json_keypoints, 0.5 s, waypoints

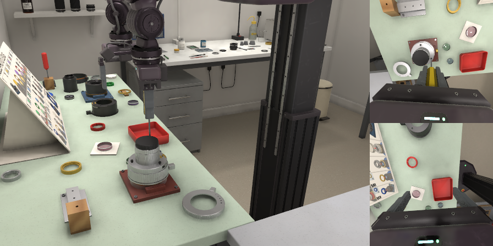R 380 -202 175, 0 0 -100, -100 0 0, 110. L 388 67 178, 0 0 -100, -20 -98 0, 20. Base. Camera 611 774 471, -38 -84 -40, -91 41 1
{"right": {"points": [379.6, -201.7, 294.6, 444.8, -201.9, 174.7, 314.8, -201.8, 174.4]}, "left": {"points": [388.7, 67.3, 298.3, 384.5, 47.9, 178.3, 392.2, 86.7, 178.2]}, "base": [0.0, 0.0, 0.000]}

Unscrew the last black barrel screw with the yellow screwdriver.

{"right": {"points": [379.4, -202.2, 294.1, 444.8, -201.7, 174.4, 314.8, -201.8, 173.9]}, "left": {"points": [388.4, 67.4, 296.6, 378.0, 65.5, 176.7, 397.6, 69.5, 176.6]}, "base": [-0.2, -0.2, 0.000]}
